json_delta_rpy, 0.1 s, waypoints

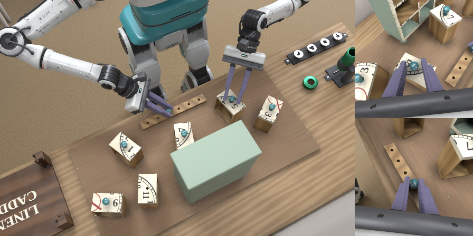R 388 -174 43, 40 57 -72, 82 -58 0, 20. L 480 26 133, 50 -47 -73, -69 -73 0, 35. Base. Camera 888 -368 1147, -38 18 -91, 44 90 -1

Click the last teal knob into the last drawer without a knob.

{"right": {"position": {"x": 1.0, "y": -0.1, "z": 14.0}, "rotation": {"roll": 0.0, "pitch": 0.1, "yaw": 0.2}, "grip": 0.00}, "left": {"position": {"x": -2.1, "y": 7.3, "z": 13.0}, "rotation": {"roll": 0.1, "pitch": 0.3, "yaw": -0.1}}, "base": {"forward": -0.3, "left": 0.0, "turn_left": 0.0}}
